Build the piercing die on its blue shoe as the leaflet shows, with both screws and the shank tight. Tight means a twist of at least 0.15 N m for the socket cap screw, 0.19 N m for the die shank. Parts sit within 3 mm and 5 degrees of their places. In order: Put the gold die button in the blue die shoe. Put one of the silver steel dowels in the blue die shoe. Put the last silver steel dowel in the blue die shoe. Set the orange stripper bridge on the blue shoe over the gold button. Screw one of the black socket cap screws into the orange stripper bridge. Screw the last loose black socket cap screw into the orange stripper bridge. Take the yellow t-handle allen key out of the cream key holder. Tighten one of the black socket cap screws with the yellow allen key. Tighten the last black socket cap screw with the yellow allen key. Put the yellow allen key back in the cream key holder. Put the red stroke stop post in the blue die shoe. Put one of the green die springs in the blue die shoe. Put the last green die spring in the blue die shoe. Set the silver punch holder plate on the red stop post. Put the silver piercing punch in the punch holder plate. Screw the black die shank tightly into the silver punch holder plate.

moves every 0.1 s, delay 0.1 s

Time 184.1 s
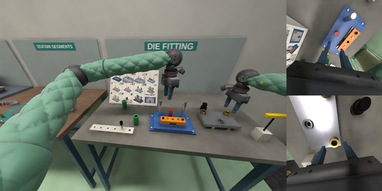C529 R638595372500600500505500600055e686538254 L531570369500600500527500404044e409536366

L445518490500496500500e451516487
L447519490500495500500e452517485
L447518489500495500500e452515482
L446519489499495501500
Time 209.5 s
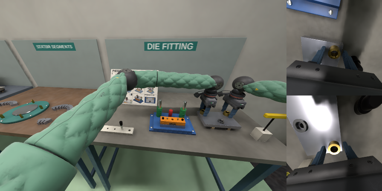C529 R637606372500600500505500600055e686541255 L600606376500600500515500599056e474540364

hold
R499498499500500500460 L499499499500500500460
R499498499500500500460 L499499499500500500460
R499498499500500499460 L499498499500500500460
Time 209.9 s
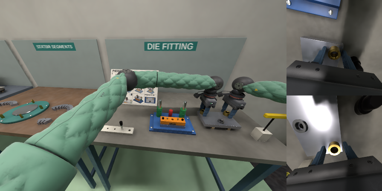C529 R637606372500600500505500600036e686541255 L600606376500600500515500599036e474541364

R499498499500500499464 L499498499500500499490
L499498499500500499490
R499498499500500500500 L499498499500500500490e508503498
Le508502498
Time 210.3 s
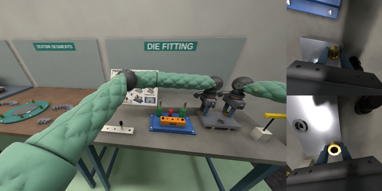C529 R637606372500600500505500600036e686541255 L600606376500600500515500599036e473541364

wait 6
L499497499
hold
hold
R499494499 L499493499
R499489499 L499488499
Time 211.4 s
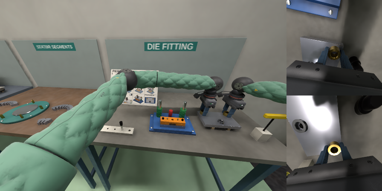C529 R637606372500600500505500600036e686541255 L600607376500600500515500599036e474540364

R499479499 L499479499
R498469498 L498469498
R498459498e496488507 L498459498e507485495
R498450499e495485508 L498450499
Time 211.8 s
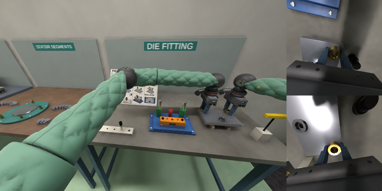C529 R637598371500600501505499600036e685538253 L599599376500600501515500599036e473535363

R496443499e494483510 L496443499
R492443499e494484511 L492443499
R482448499e492484515 L482448499
R472453499e491483517 L472453498
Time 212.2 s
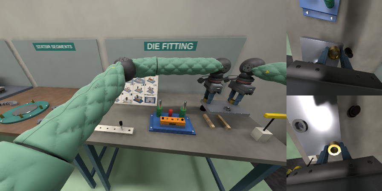C529 R635577371500600500505500600036e683531255 L598577376500600501515499599036e469523362

R459463498e489484522 L459464498
R450475498e488486525 L450475497
R445487497e487490528 L445486497
R445493497e486490528 L445492497
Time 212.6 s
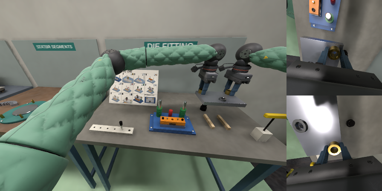C529 R618564371500600501505499600036e680524263 L580564375500600501515499599036e451517363

R445496497e485491530 L445495497499500500500
R444496497e483490532 L444495496
R444496496e481489533 L444495496
R443496496e479489534 L443496496
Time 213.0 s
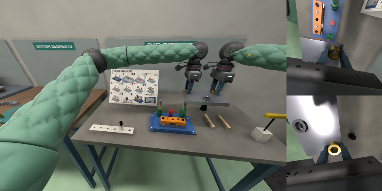C529 R598564370500600501505499600036e676520270 L561564374500600501515499599036e435517364

R445496497e478490534 L445495497
R446496497e476490535 L446495497
R451496497e477491532 L451496497
R458497497e478493529 L458497497
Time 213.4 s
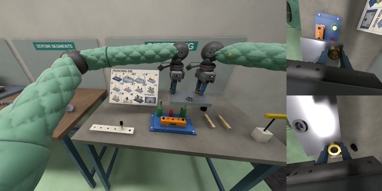C529 R576563369500600501505499600036e668514282 L538564373500600501515499599036e413518362

R472504497e485500522 L472503497
R483510498e490505517 L483509498
R493511499e495507511 L493510499
R498507499e497506508 L498506499
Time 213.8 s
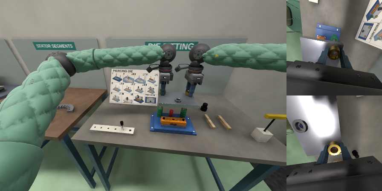C529 R563566368500600501505499600036e663512290 L526566373500600501515499599036e401521360

L499501498
R499497498
hold
hold
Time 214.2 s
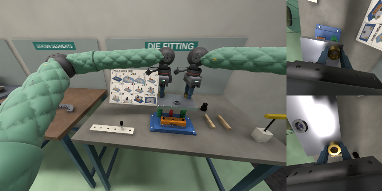C529 R563569368500600501505499600036e662513290 L525569372500600501515499599036e400522359

hold
hold
hold
R499500498 L499500499
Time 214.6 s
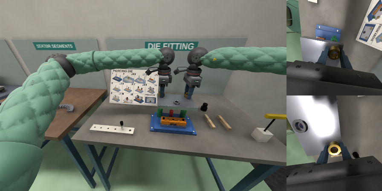C529 R563569368500600501505499600036e662513290 L525569373500600501515499599036e400522360

R499503498 L499504499
R499505498 L499506499
R499505498 L499505499
R499504498 L499504499
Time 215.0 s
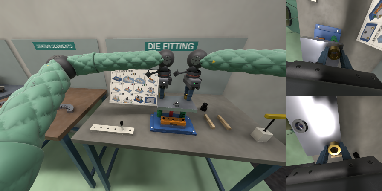C529 R563572368500600501505499600036e663514291 L525572373500600501515499599036e400524360

R499502498 L499503498
R499500498
L498498499
hold
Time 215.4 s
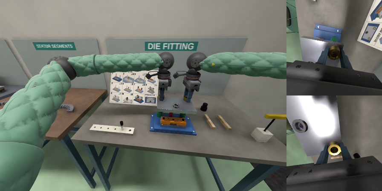C529 R563574368500600501505499600036e663516291 L525574373500600501515499599036e400525360

hold
R499501499 L498502499
R499508499 L498508499
R499513499 L498514499
R499515498 L499516499
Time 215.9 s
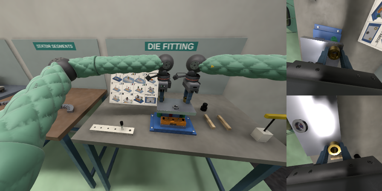C529 R563578368500600501505499600036e663518292 L525579373500600501515499599036e400528361

R499516499 L499516499
R499513499e498509507 L499513499
R499508498e496505507 L499508499
R499503498e496502506 L499503499
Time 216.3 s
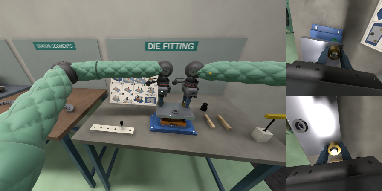C529 R563585368500600501505499600036e664520292 L525586373500600501515499599036e400531362

L499499499
hold
hold
R499500499499500500514 L499500499499500500514
hold
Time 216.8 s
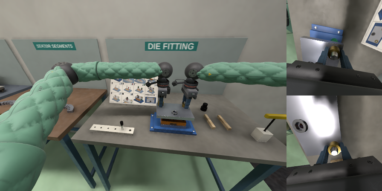C529 R563586368500600501505499600036e664520292 L525586373500600501515499599036e400532362

hold
hold
hold
hold
hold
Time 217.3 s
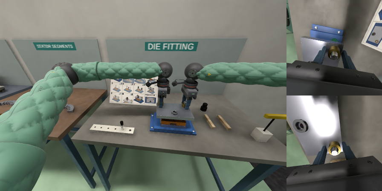C529 R563586369500600500505500600049e663520293 L526586373500600500515500599050e400532362

hold
R499493499 L499494499
R500484499500499500500 L499487499
R503471500500496500500 L499473499e502487498
R508465502500490500504 L496464497500502500484
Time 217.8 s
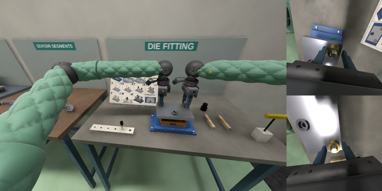C529 R563582369500600500503500600050e663519292 L525583373500600500515500599050e400531362

R520479505500474500500 L484469491500511500500
R532501510500460500500e511517493 L471482485500521500500
R538514513500454499500e512522493 L462494483500527500500
R537514514500454499500e510520494 L461503482500528500500
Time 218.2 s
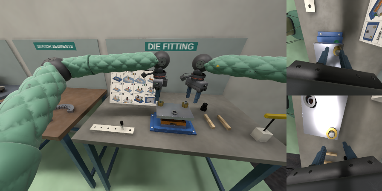C529 R576578373500600500454500589054e668522287 L516573368500600500540500592034e390527358

R538514515500453500500 L459508481500529500500
R537512517500454500500 L460507481500529500500
R538512519501455499500 L460507481500530501500
R538513522501455499500e503515502 L459508481499530501500e465515483
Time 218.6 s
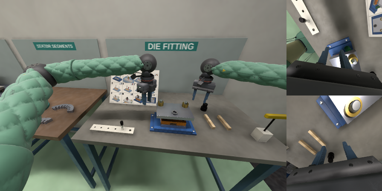C529 R592584381500600500408500540054e673531283 L499576360500600500575500566034e374534352

R539513526500454500500e500513504 L458508480499531500500e463514480
R538512528500454500500e498513508 L457508479500532500500
R539513529501454499500e497515510 L454509478500534500500
R535512526501459499500e496513511 L454509478500534501500
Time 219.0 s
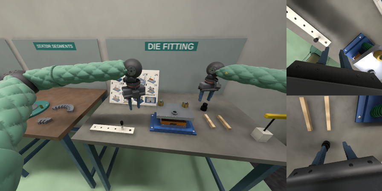C529 R609590393500600500403500474054e674536283 L481580352500600500597500524034e356539341

R527511520501468500500e495509511 L457510480500531501500
R516510513501479500500 L469513485499523500500
R508509505 L481519490499513500500
R501506501 L493519496500506501500
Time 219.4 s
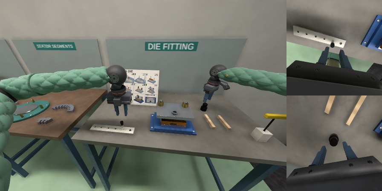C529 R618595399500600500417500444054e674538285 L468587346500600500600500490034e344545331

R500502499500500499500 L498513499
R499500499 L500506499500500500500
L500501499
hold
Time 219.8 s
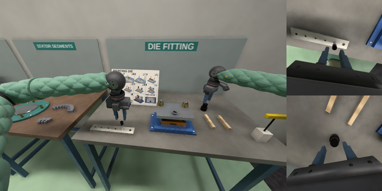C529 R618596399501600500417501444054e674538285 L467591345499600500599501489034e343547330

hold
R500498499
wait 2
R500499499 L500500499
hold
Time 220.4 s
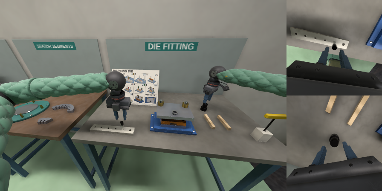C529 R618596399501600500417501444054e674539285 L467591346499600500599501489034e343547331

hold
R500498499
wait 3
L500504500
L500509499
